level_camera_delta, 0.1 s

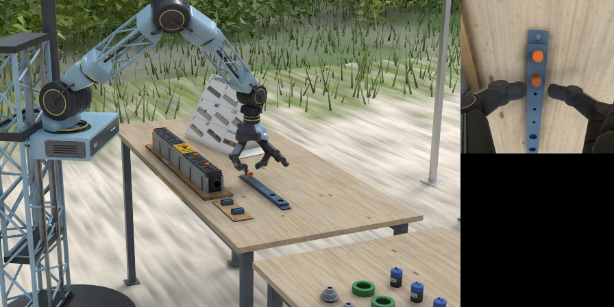R 74 869 2614, 0 100 1, 92 0 39, 29, tips 0 -28 158, 30 124 157, 0 25 160, -30 124 157. Base. Camera 925, 0 30 96, 100 0 0

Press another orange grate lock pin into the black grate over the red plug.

R500500501500500500499t500501499i500500500m500500500r500500500
